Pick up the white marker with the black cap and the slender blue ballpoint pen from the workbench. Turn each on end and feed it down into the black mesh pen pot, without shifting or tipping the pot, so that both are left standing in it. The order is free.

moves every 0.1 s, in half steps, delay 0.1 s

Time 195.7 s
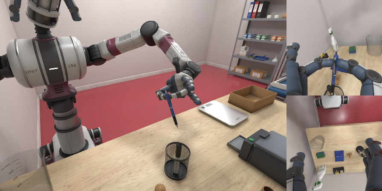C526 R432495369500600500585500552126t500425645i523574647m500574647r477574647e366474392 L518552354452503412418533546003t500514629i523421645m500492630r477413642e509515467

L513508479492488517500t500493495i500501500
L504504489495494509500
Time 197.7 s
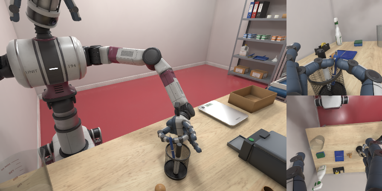C526 R432495369500600500585500552126t500425645i523574647m500574647r477574647e366474392 L522591349458492409411526539004t500513629i523422645m500492631r477413642e511546454

Lt500504500m500496500
Lt500507500i500494497m500491500r500496498
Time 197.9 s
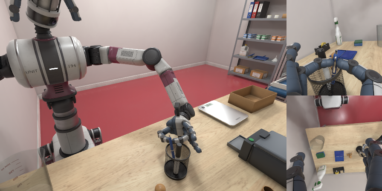C526 R432495369500600500585500552126t500425645i523574647m500574647r477574647e366474392 L522591349458492409411526539005t500514629i523422645m500491631r477413642e511546454

Lt500507500i500487493m500490500r500492494
Lt500505500i500486492r500489492
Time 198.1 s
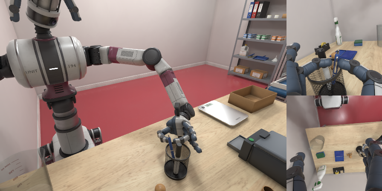C526 R432495369500600500585500552126t500425645i523574647m500574647r477574647e366474392 L522591349458492409411526539013t500518629i523420644m500486631r477411640e511546454

Li500484490r500492494
Li500487491r500492494
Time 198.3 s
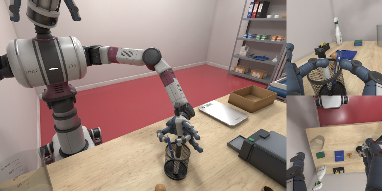C526 R432495369500600500585500552126t500425645i523574647m500574647r477574647e366474392 L522591349458492409411526539021t500521629i523410639m500481631r477407638e511546454

L501498502t500502501i500490493m500498500
L505494511t500510501i500494495m500490500r500496496
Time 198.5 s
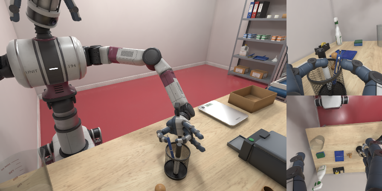C526 R432495369500600500585500552126t500425645i523574647m500574647r477574647e366474392 L522591349458492409411526539023t500521628i523402633m500480631r477403634e511546454

L511488521t500512501m500489500r500496496
L518476536t500510501
